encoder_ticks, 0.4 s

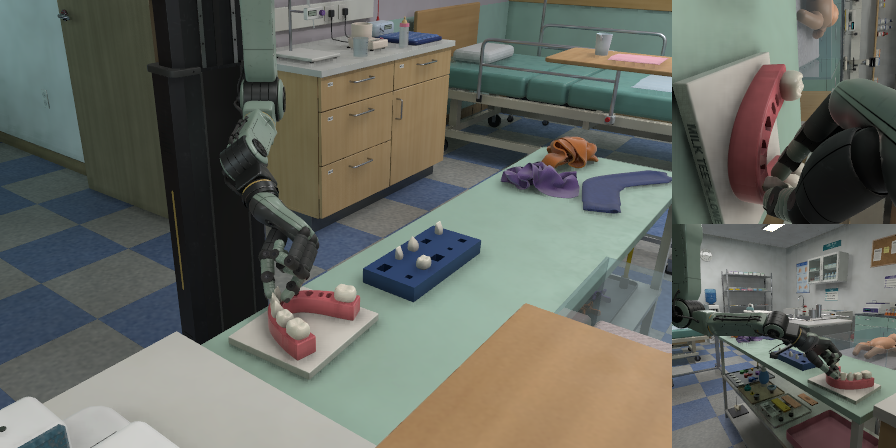R joints 45 -12 103 37 -43 -103, 472 -291 66, 34 -63 -70, 90 43 5, 1, tips 19 41 148, 22 68 151, 8 53 82, -13 50 72. Torso joints 755. Camera 1185 -882 605, -64 65 -41, 71 70 0
2564,1916,3218,2468,1560,882,1,19,41,148,22,68,151,8,53,82,-13,50,72,755

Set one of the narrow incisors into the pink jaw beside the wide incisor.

2565,1917,3217,2468,1561,881,3,19,40,148,21,70,151,8,53,82,-13,50,72,755
